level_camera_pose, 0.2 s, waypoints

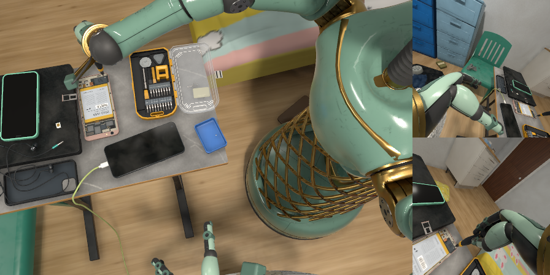R -225 736 408, -6 100 3, -51 -6 86, 5, tips 13 30 104, 20 47 105, 5 49 106. L -34 641 27, -38 45 81, 78 -32 54, 81, tips 13 10 103, 18 -89 104, 3 -89 105. Camera 853, 0 95 30, 100 0 0
R444684352494600503449494586005t500500500i500500500m500500500 L491660257462545581578468554081t500500500i500500500m500500500

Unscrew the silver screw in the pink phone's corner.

R444684352494600503449494586000t501506498i498496498m500495498
